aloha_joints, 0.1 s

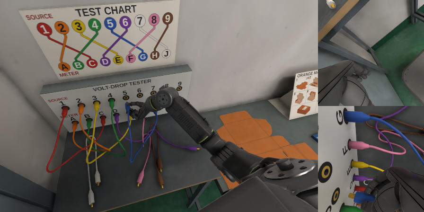R joints 22 23 -18 98 57 -69 165, 585 -113 1081, 72 69 -7, -22 13 -97, 13, tips 13 26 105, 19 50 105, 5 54 105, -9 36 47, -18 35 43. L joints -52 5 0 114 0 -46 0, 124 222 793, -34 6 -94, -94 4 34, 81, tips 13 10 103, 18 -89 104, 3 -90 105, -11 -90 102, -24 -88 86. Torso joints 904. Base. Head -26 47. Camera 123 -35 1574, 61 -30 -73, -43 -90 0
[-0.906, 0.084, -0.001, 1.998, 0.002, -0.795, 0.006, 1.00, 0.013, 0.010, 0.103, 0.018, -0.089, 0.104, 0.003, -0.090, 0.105, -0.011, -0.090, 0.102, -0.024, -0.088, 0.086, 0.385, 0.404, -0.308, 1.711, 0.993, -1.201, 2.877, 0.17, 0.013, 0.026, 0.105, 0.019, 0.050, 0.105, 0.005, 0.054, 0.105, -0.009, 0.036, 0.047, -0.018, 0.035, 0.043, 0.904, 0.000, 0.000, 0.000, -0.449, 0.820]

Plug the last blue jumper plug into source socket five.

[-0.906, 0.084, -0.001, 1.998, 0.002, -0.795, 0.006, 1.00, 0.013, 0.010, 0.103, 0.018, -0.089, 0.104, 0.003, -0.090, 0.105, -0.011, -0.090, 0.102, -0.024, -0.088, 0.086, 0.378, 0.404, -0.308, 1.707, 0.984, -1.171, 2.849, 0.00, 0.015, 0.043, 0.099, 0.018, 0.044, 0.103, 0.004, 0.044, 0.101, -0.009, 0.036, 0.047, -0.018, 0.035, 0.042, 0.904, 0.000, 0.000, 0.000, -0.448, 0.820]
